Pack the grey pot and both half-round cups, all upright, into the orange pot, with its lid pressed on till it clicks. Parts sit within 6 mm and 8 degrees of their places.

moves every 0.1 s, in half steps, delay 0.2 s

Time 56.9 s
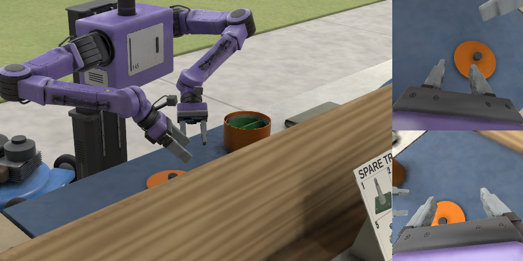C524 R494687626572569502505498400094e373642646 L497700664504565424400500494052e540632769

R498500499500502500500 L453530457497518500500
L476520476
L490512490500506500500
L498504496
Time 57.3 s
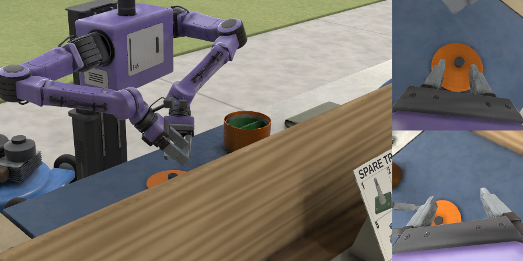C524 R493687624572569501503498400094e373643646 L485706653493565424400500508052e532638759

hold
hold
hold
L501506496
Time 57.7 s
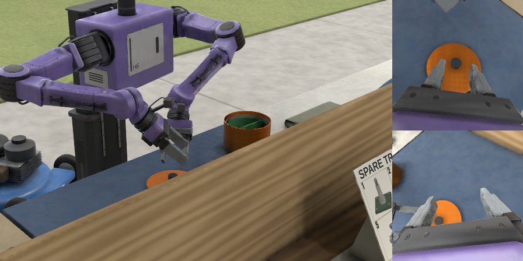C524 R493687624572569501503498400094e373643646 L483707651491565424401500511052e530639758

L502512488
L501524480498500499500
L498534473
L498540468
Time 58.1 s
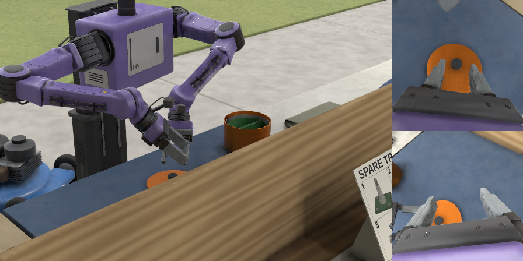C524 R493687624572569501503498400094e373643646 L484708650491565424401500511052e530640757

L496540466
L495534471
L498526478
L500518484
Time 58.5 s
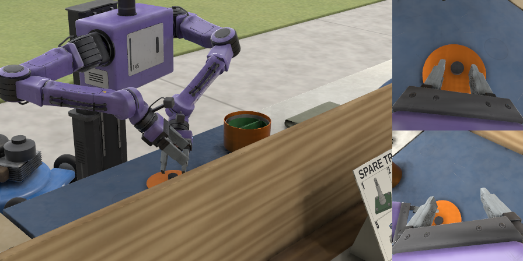C524 R493687624572569501503498400094e373643646 L483715645492564424401500511052e526645754

L499512489
hold
hold
hold
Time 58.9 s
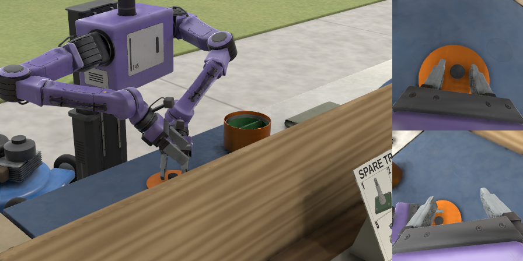C524 R493687624572569501503498400094e373643646 L483718643492564424401500511052e523647752

L500500500500500500460
L500500500500500500460
L500500500500500500469
hold
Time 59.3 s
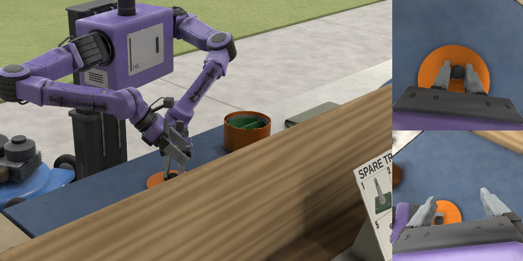C524 R493687624572569501503498400094e373643646 L483718642492564424401500511031e523648752

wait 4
L502486501
L503472503
L513444516
L528424533
L547412556
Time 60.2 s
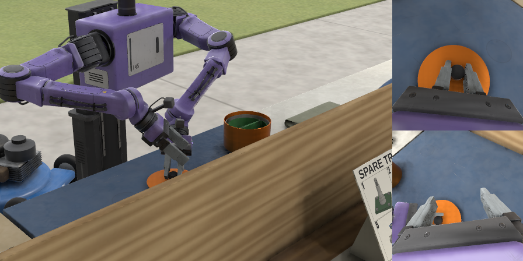C524 R493687624572569501503498400094e373643646 L483716642492564424401500511029e523647752

R502498501 L564412574
L578420588
L585428596
L588436601
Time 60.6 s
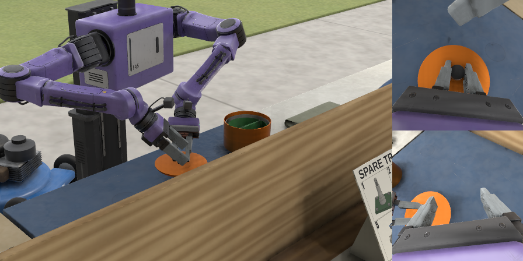C524 R493687624572569501503498400094e373643646 L489705649492564424401501511029e531637759

L588442604
L591448607
L593454608e538444625
L595460609e527444629
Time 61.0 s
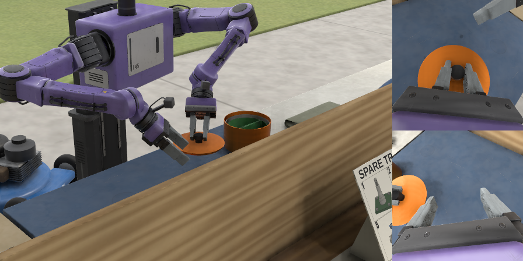C524 R493687624572569501503498400094e373643646 L504693666492564424401501511029e543628775

L593464608e515446628
L591474604e506452620
L583482595e499460607
L565496575e496474579
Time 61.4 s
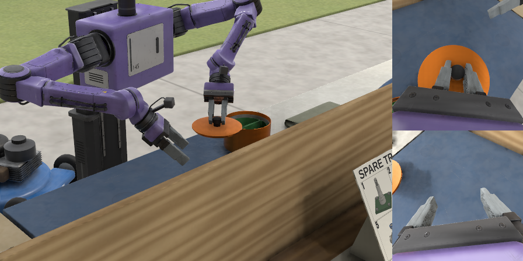C524 R493687624572569501503498400094e373643646 L518687683492564424401501511029e548619795

L546506552e497488554
L525510530e499496527
Le500500513
hold
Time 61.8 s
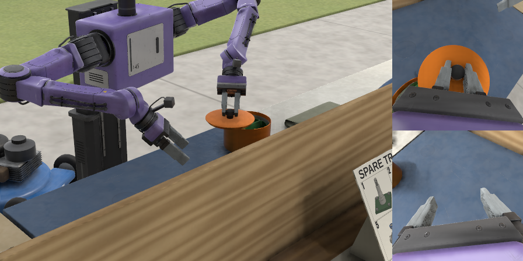C524 R493687624572569501503498400094e373643646 L528687695492564424401500511029e548614810

hold
hold
L508498509
L518498519
L534500540
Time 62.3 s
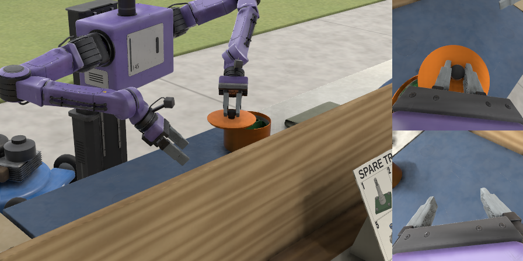C524 R493687624572569501503498400094e373643646 L529687696492564424401500511029e548614811

L549500557500498500500e489482552
L562502570e493504576
L565504575e497530590
L556514565e500544580
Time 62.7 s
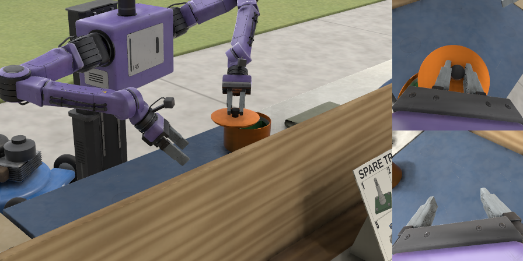C524 R493687623572569501503498400094e373643646 L533687700492564424401500511029e547612816

L542524549499500502500e502546558
L525534530e503534528
L513538513e505522507
L503540505
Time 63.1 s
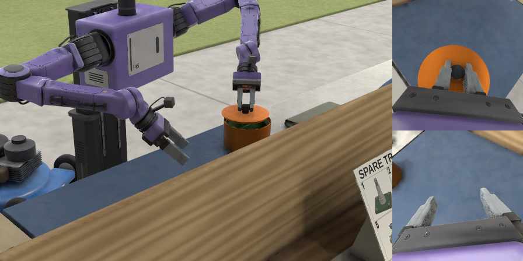C524 R493687624572569501503498400094e373643646 L542689711492564424401500510029e546617828

L500538503
L500534503
L499530502
hold
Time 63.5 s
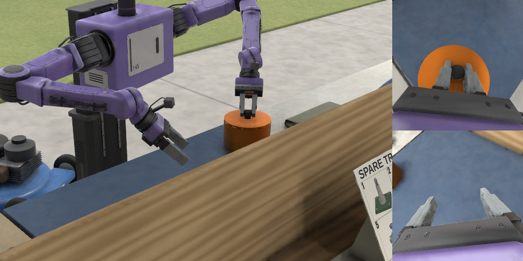C524 R493687624572569501503498400094e373643646 L544695712492564423401500510029e547620828

hold
L500518500
L500506500
L500504500
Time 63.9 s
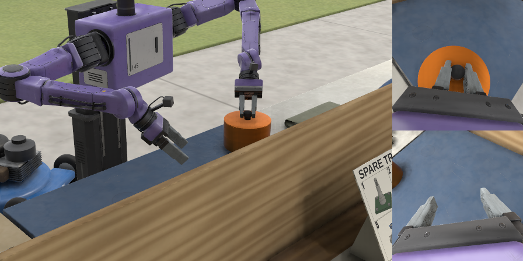C524 R492686624572569500503498400094e373643646 L544696713493562422401502510029e547620828

hold
hold
hold
hold
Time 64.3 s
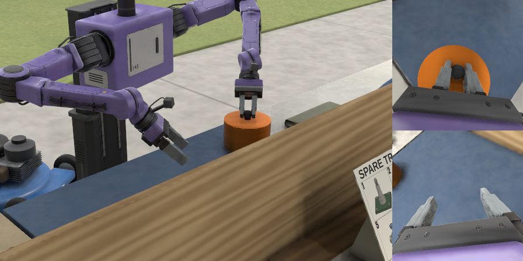C524 R493687624572569501503498400094e373643646 L544696713493563423401501510029e547620828

L500500500500500500500
hold
hold
hold
hold
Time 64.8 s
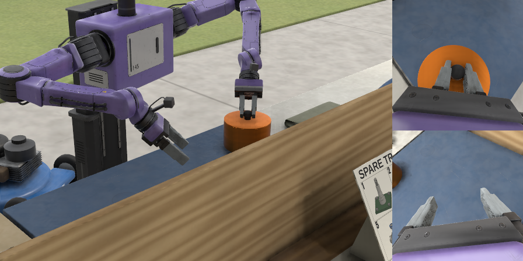C524 R493687624572569501503498400094e373643646 L544696713492563423401501510029e547620828

hold
hold
hold
L500500500500500500521
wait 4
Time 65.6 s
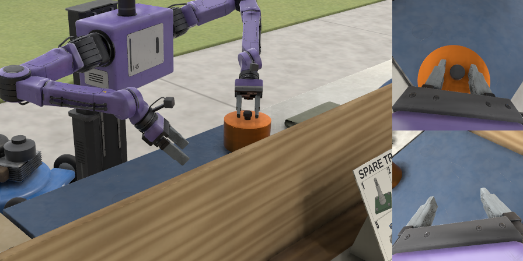C524 R493687624572569501503498400094e373643646 L544696712493563423401501510050e547620828

L499492502502500501500
L499480502502500501540
L503458512502500501540
L508434532500500500540
L514422565500500500540
L519424597500500500540
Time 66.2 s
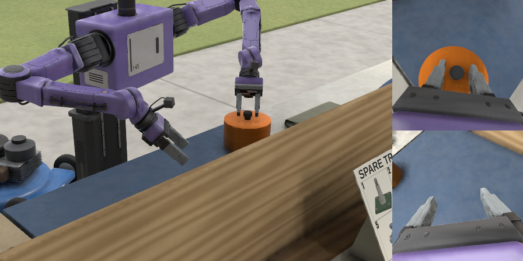C524 R493687624572569501503498400094e373643646 L544693713492564424401500510050e547620830

L521434617500500500527
L521446624
L518460609
L512474584
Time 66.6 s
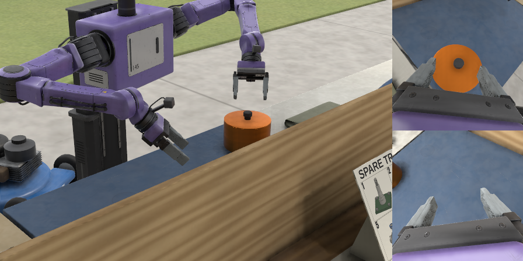C524 R493687624572569501503498400094e373643646 L547682725493564423400501510090e540625848

L506486553500502503500
hold
L503498512
L502500504
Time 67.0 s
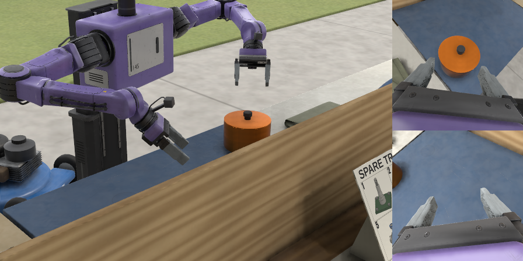C524 R493687624572569501503498400094e373643646 L549676740493564423400501510094e530636863

hold
hold
hold
hold
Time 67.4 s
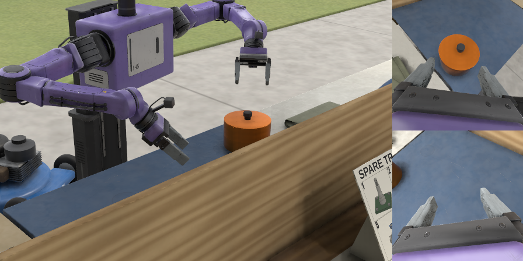C524 R493687624572569501503498400094e373643646 L549676741492564423401500510094e529638864

hold
hold
hold
hold
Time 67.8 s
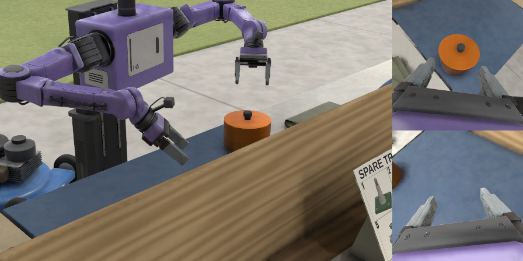C524 R493687624572569501503498400094e373643646 L549676742492564423401500510094e529638864

hold
hold
hold
hold
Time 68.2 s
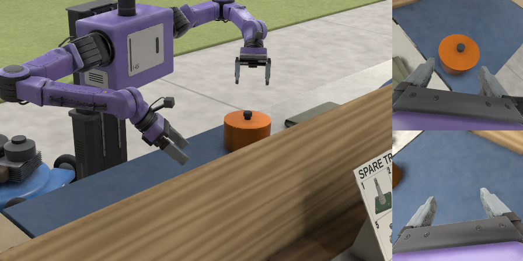C524 R493687624572569501503498400094e373643646 L549676742492564423401500510094e529638864

done
